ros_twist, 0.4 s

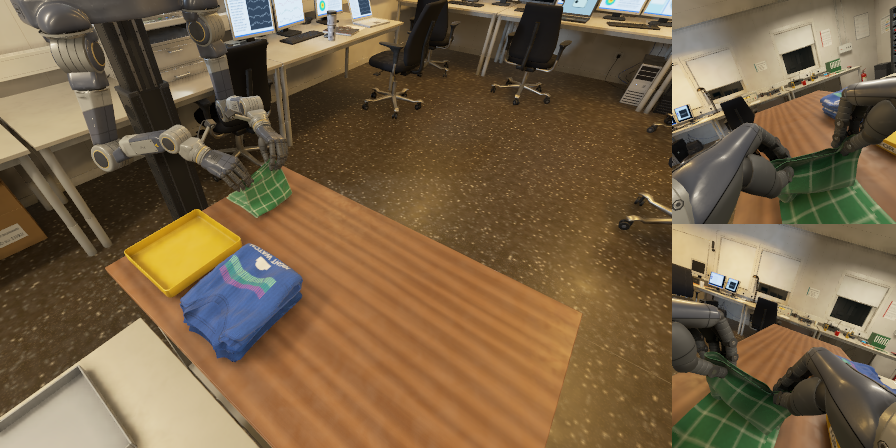R 547 -49 913, 37 40 -84, 91 1 41, 0, tips 15 39 126, 22 50 126, 4 50 126, -12 45 121, -28 49 109. L 542 52 915, 38 -39 -84, -91 -1 -41, 0, tips 16 -42 122, 22 -56 125, 4 -56 124, -13 -52 122, -28 -54 109. Base. Camera 1293 -529 1514, -46 57 -68, 77 64 1

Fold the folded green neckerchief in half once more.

right_twist: {linear: {x: -0.048, y: 0.004, z: -0.049}, angular: {x: -0.01, y: -0.13, z: 0.00}}
right_gripper: {position: 0.000}
right_thumb: {thumb_x: 0.000, thumb_y: 0.000, thumb_z: 0.000}
right_index: {index_x: 0.000, index_y: 0.000, index_z: 0.000}
right_middle: {middle_x: 0.000, middle_y: 0.000, middle_z: 0.000}
right_ring: {ring_x: 0.000, ring_y: 0.000, ring_z: 0.000}
right_little: {little_x: 0.000, little_y: 0.000, little_z: 0.000}
left_twist: {linear: {x: -0.048, y: 0.003, z: -0.050}, angular: {x: 0.00, y: -0.14, z: 0.00}}
left_gripper: {position: 0.000}
left_thumb: {thumb_x: 0.000, thumb_y: 0.000, thumb_z: 0.000}
left_index: {index_x: 0.000, index_y: 0.000, index_z: 0.000}
left_middle: {middle_x: 0.000, middle_y: 0.000, middle_z: 0.000}
left_ring: {ring_x: 0.000, ring_y: 0.000, ring_z: 0.000}
left_little: {little_x: 0.000, little_y: 0.000, little_z: 0.000}
cmd_vel: {linear: {x: 0.000, y: 0.000}, angular: {z: 0.000}}
